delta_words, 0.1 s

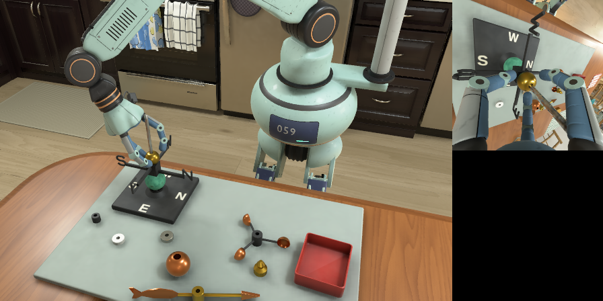R -188 572 775, 46 89 -4, 73 -40 -55, 46, tips 0 -30 147, 27 15 147, -27 16 147. Base. Camera 720, 0 59 81, 100 1 0

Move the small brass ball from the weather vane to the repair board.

R down 2 tipaway 0 open 1t500500500i500500500m500501500 B500500500
